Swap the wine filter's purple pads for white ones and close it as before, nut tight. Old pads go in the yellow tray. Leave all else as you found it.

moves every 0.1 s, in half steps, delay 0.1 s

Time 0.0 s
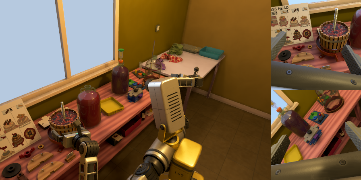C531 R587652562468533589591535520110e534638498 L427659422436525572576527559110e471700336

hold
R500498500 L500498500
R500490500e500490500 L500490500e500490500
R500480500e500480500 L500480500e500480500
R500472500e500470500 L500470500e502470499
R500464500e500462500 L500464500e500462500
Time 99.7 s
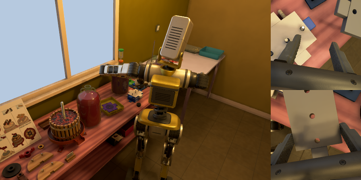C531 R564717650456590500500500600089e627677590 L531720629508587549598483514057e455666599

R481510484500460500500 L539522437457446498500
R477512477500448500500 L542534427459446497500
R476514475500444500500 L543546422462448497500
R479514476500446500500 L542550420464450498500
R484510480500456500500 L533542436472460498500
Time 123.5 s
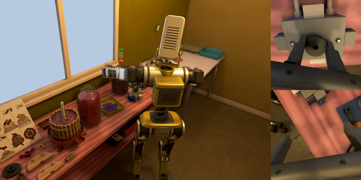C531 R553706654463590476446500584103e619669612 L515727631497600507591500542038e456663589

L503502501498612501500
L502502499498608501500
L502502499498592501500
L500502500498570501500
L500502500500540500500
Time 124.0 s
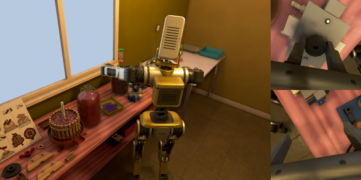C531 R553706654463590476446500584103e619669612 L516727631504600506587500451038e454660589

L500502500500514500500
hold
hold
L500502500500498500511
L500502500500492500500
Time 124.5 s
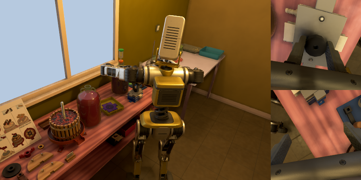C531 R553706654463590476446500584103e619669612 L516727630504600506581500441049e454660589

L498500501500470500500
L498498501500444500500
L500500500500418500500e508504504
L498500501501398502500
L498498501501390502500
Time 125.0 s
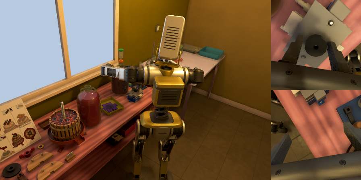C531 R553706654463590476446500584103e619669612 L515727631501600507599500486049e454661589

L497500499500388500500
L497502499500388500500
L497500499500388500500
L499500498500388500500
L501500497501390502500
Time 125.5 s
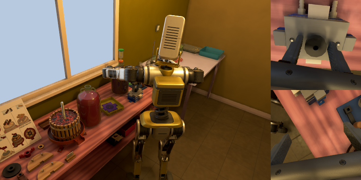C531 R553706654463590476446500584103e619669612 L515727630494600503553500585049e458667589

L501500497501390502500e511514502
L501500497500388500500
L500500500500388500500
L501500497500388500500
L502500499501390502500
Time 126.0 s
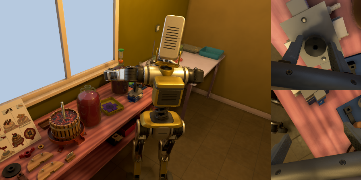C531 R553706654463590476446500584103e619669612 L515727630493600497464500593049e460670589

L502500499501390502500
L502500499500388500500e502516492
L502502499502388499500
L502502499500388500500
L502500499500390500500
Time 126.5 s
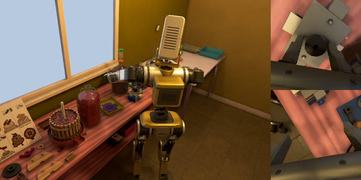C531 R553706654463590476446500584103e619669612 L515727630500600492400500506049e461677586

L503500501501390502500
L503500501501388502500
L501500502500388500500e499518484
L501500502500390500500
L501500502500390500500
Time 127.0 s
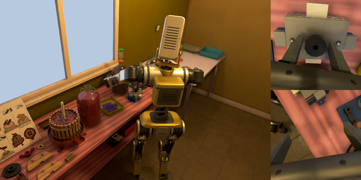C531 R553706654463590476446500584103e619669612 L516727630506600496444499417049e462683582

L503500501500392500500
L501500502501408502500
L499500503501430502500
L498500501500460500500
hold
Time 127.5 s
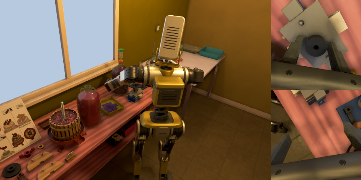C531 R553706654463590476446500584103e619669612 L516727630507600501513500401049e464688579

hold
L501500502500504500460
L500500500500508500460
L500500500500530500460
L500500500502556499490e490480510
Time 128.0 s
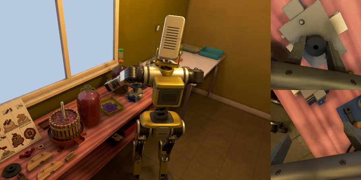C531 R553706654463590476446500584103e619669612 L516727630507600500505499400039e464687579

L500500500502582499490
L499500498500602500490
L499500498500610500500
L499500498500610500500
L499500498500612500500
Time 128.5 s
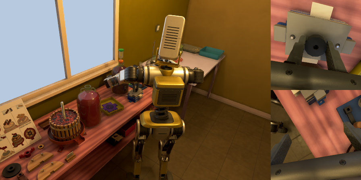C531 R553706654463590476446500584103e619669612 L516727630504600494425499434039e462681583

L497500499500612500500
L497500499500612500500
L498500501500612500500e497474517
L498500501500612500500
L498500501500610500500
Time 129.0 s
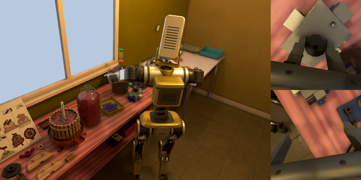C531 R553706654463590476446500584103e619669612 L515728630497600493405499532039e461675587

L498500501500610500500
L498500501500612500500
L499500503500612500500
L499500503500612500500
L499500503498612501500
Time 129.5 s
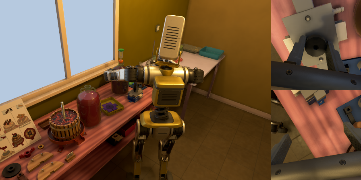C531 R553706654463590476446500584103e619669612 L515728630493600499480499598039e460670589

L499500503498612501500e490474507
L499500503500610500500
L501500502498610501500
L501500502498612501500
L501500502498612501500
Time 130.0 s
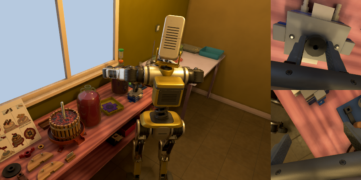C531 R553706654463590476446500584103e619669612 L515728630495600506574499567039e457665590

L501500502498612501500
L501500502498612501500
L501500502498612501500
L503500501500608500500
L503500501501592502500
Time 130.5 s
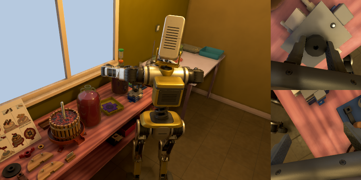C531 R553706654463590476446500584103e619669612 L516728631503600507596499471039e454661589

L501500502501570502500e498484504
L500500500500540500500
hold
hold
hold
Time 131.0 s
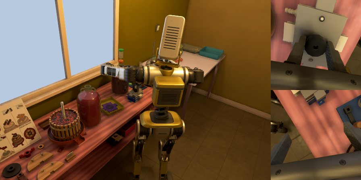C531 R553706654463590476446500584103e619669612 L516728630505600505581499441039e454659589

L501500502501498502511
L500500500501492502500
L498500501500470500500
L498500501500444500500
L498500501500418500500
L500500500500400500500
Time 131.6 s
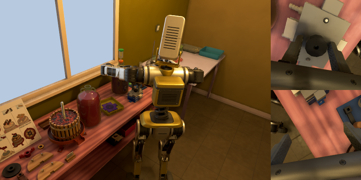C531 R553706654463590476446500584103e619669612 L515728631502600507595500468050e454661589

L499500498500390500500
L499500498500388500500
L499500498500388500500
L497500499501388502500
L499500498501388502500e512514504
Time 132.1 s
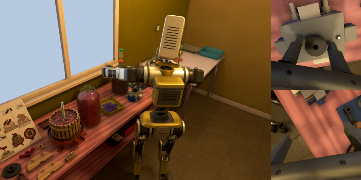C531 R553706654463590476446500584103e619669612 L515728630496600506583500556050e456665589

L499502498500390500500
L500500500500390500500
L499500498500388500500
L501500497500388500500
L501500497500388500500e505514497
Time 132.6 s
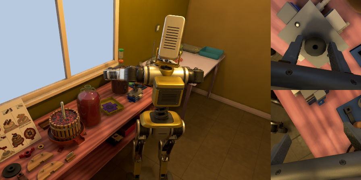C531 R553706654463590476446500584103e619669612 L515728630493600499484500599050e460671589

L502500499503390501500
L502500499501390502500
L502500499500388500500
L502500499500388500500
L502500499502390499500
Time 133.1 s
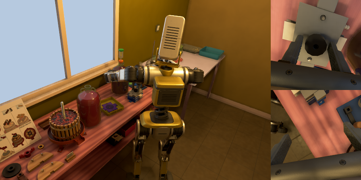C531 R553706654463590476446500584103e619669612 L515728630497600493407499536050e461676587

L502500499502390499500e498516487
L502500499500388500500
L503500501500388500500
L501502502500388500500
L501502502500390500500
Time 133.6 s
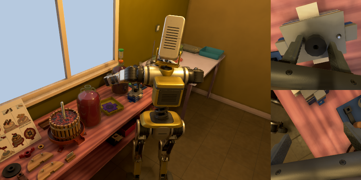C531 R553706654463590476446500584103e619669612 L516728630504600494422500438050e462681583

L501500502500390500500
L501500502500392500500e504520485
L501500502500408500500
L501500502500430500500
L501500502500460500500
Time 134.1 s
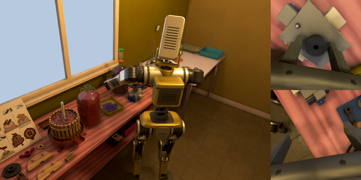C531 R553706654463590476446500584103e619669612 L516728630507600500504499400050e463687579

L500500500
hold
hold
L500500500500504500460
L500500500500508500460
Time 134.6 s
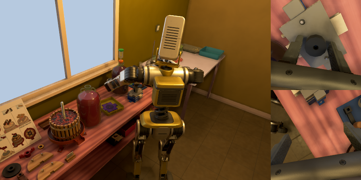C531 R553706654463590476446500584103e619669612 L516728630507600501515500401050e463687579

L500500500500530500460
L500500500500554500500
L499500498500578500500
L499500498500594500500
L499500498500602500500
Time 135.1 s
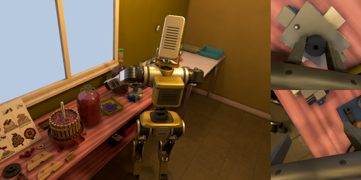C531 R553706654463590476446500584103e619669612 L516728630507600497468500405038e462684581

L497500499500604500500e494472519
L497500499500602500500
L498500501500602500500
L498500501500602500500
L498500501500602500500
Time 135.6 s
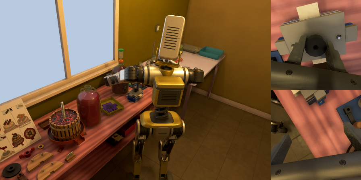C531 R553706654463590476446500584103e619669612 L516728629502600493404500471038e461678585

L498500501500604500500
L498500501500604500500
L498500501500602500500
L499500503500602500500e496476512
L499500503500604500500
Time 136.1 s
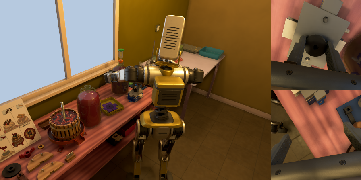C531 R553706654463590476446500584103e619669612 L515728630495600495421500562038e461673588

L499500503500604500500
L499500503500602500500
L499500503500602500500
L499500503500604500500
L501500502500604500500
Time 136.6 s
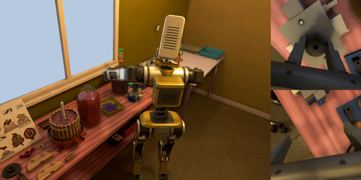C531 R553706654463590476446500584103e619669612 L515728630493600500496500600038e459669589

L501500502500602500500
L501500502500602500500
L501500502500602500500e489476502
L501500502500602500500
L501500502500594500500
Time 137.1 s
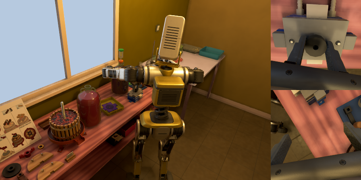C531 R553706654463590476446500584103e619669612 L515728631497600506585500553038e456663590

L503500501500584500500
L501500502500570500500
L500500500500560500500
L500500500501552502500
L500500500500548500500
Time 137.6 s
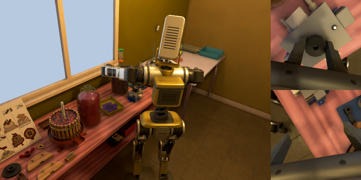C531 R553706654463590476446500584103e619669612 L516728631501600507599500489038e454661589

L500500500500536500500
L500500500500526500500
L499500498500520500500
L500500500500494500500
L500500500500490500500
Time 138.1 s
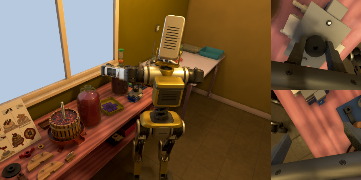C531 R553706654463590476446500584103e619669612 L516728631503600507595500468038e454660589

hold
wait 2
L500500500500502500500
L500500500500508500500
L500500500500514500500
L500500500500518500500
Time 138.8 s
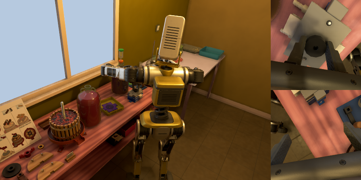C531 R553706654463590476446500584103e619669612 L516728631503600507595500468038e454661589

L500500500500516500500
hold
hold
L499500498500506500532
hold
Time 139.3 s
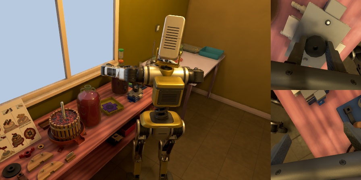C531 R553706654463590476446500584103e619669612 L516728631503600507593500464058e454660589

hold
hold
L500498500500502500500
L500484500
L500468500
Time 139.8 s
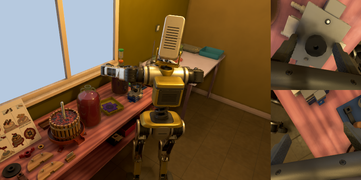C531 R553706654463590476446500584103e619669612 L516727631503600507593500462070e454660589

L498448489501500502500
L496436476503500505500
L493438458506500508500
L491450448507500510500
L493464454506500508500
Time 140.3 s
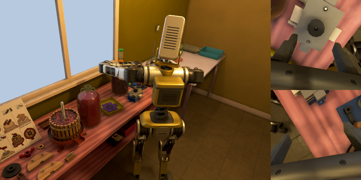C531 R553706654463590476446500584103e619669612 L515713624499599510592505462070e451655588

L495476467503500505500
L496488483501500504500
hold
hold
hold
